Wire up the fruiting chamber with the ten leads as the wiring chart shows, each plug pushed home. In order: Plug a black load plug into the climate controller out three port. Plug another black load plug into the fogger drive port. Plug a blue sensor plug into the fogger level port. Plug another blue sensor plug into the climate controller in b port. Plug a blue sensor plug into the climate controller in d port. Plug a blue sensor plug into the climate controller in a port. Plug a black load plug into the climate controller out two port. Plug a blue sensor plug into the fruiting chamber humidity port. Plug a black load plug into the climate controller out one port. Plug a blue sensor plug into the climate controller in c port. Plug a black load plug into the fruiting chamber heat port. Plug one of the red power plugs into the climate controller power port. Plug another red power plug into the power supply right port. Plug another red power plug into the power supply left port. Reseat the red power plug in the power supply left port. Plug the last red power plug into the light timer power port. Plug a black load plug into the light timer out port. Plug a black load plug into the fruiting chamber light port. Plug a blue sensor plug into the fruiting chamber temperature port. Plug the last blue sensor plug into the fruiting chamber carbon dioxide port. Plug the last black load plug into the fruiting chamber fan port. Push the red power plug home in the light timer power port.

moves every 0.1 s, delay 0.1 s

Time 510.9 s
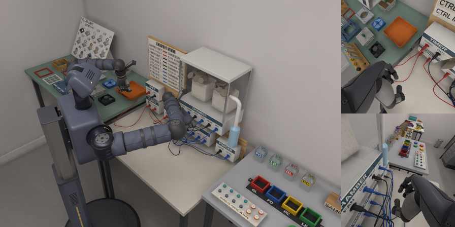C538 R521779581523591534563513423009t517530606i518564608m506543573r490541562l478540557e500726510 L427771655539585465542449424009t518470606i518436608m506456574r490460566l479461560e341729668

R486494438503503510500
R488493438504503510500r500500502l501500502
R489494437504504510500
R490493436504503511500
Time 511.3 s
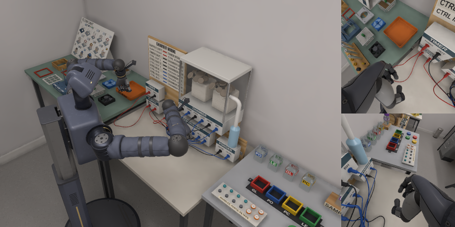C538 R515776554512591539557526422009t517530606i518564608m506543574r490541565l479539559e501723481 L427771655539585465542449424009t518470606i518436608m506456574r490460566l479461560e341729668

R491493436505503511500r500499501
R492492437505503510500
R492492438505502509500
R493493444505502508500
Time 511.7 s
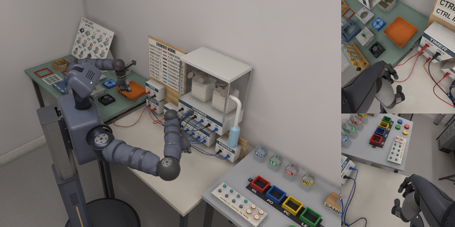C538 R511773527500589545548540422009t517530606i518564608m506543574r490540566l479539560e492726451 L427771655539585465542449424009t518470606i518436608m507456574r490460566l479461560e341729668

R494494452504502507500
R495496464503501506500
R497497475502501504500
R499498487
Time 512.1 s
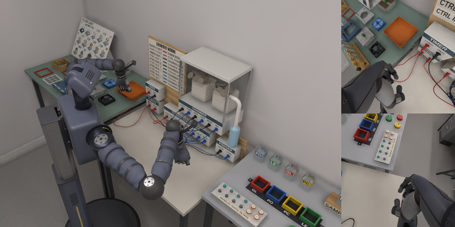C538 R508771510494586551543548424009t517530606i518564608m506543574r490540566l479539560e476730430 L427771655539585465542449424009t518470606i518436608m506456574r490460566l479461560e341729668

R500499496500500501500
hold
hold
hold
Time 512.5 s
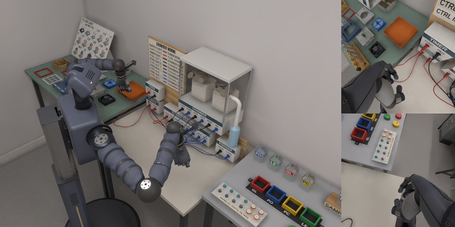C538 R508770506492585552541550424009t517530606i518564608m506543574r490540566l479539560e473731428 L427771655539585465542450424009t518470606i518436608m506456574r490460566l479461560e341729668

L505505507505497501500
L512511515510494501500
L518517523514491502500
L522520528518489503500
